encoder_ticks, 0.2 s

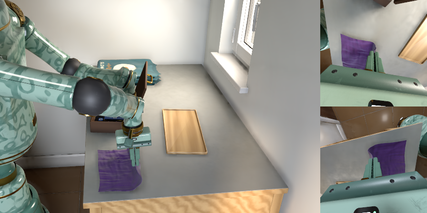R joints 90 21 -119 88 100 -68 0, 476 -107 879, 8 0 -100, -100 -1 -8, 2. L joints 43 17 -49 89 80 -123 1, 475 114 878, 7 -1 -100, 100 2 7, 2. Torso joints 393. Base. Camera 374 -1097 1617, 16 87 -47, 99 -15 4
3075,2282,689,3051,3187,1279,2053,2,2536,2247,1486,3062,2953,649,2058,2,393,0,0,2048

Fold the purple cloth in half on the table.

3068,2298,659,3143,3065,1307,2164,0,2468,2277,1476,3158,2888,668,2091,0,393,0,0,2048
